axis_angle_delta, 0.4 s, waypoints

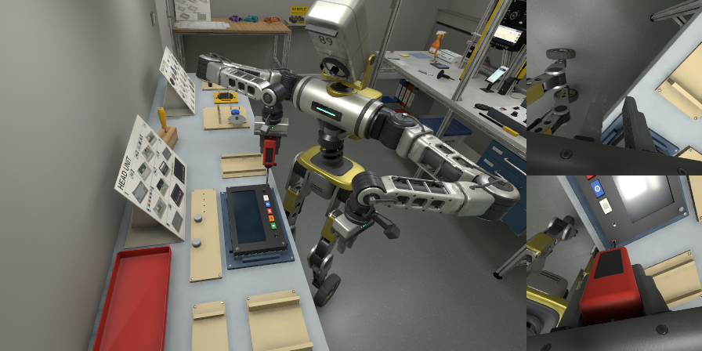R 254 -110 1077, -1 0 -100, 66 -75 0, 42. L 379 290 1033, 0 0 -100, 98 -20 0, 21. Base. Camera 877 424 1645, -57 -51 -64, -70 72 5

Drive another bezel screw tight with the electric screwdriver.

right position: 0.1 -0.1 -0.9; rotation: -0.19 -0.65 0.74 0.1; gripper: 3.2
left position: 0.0 0.0 0.0
base: 0.0 0.0 0.0
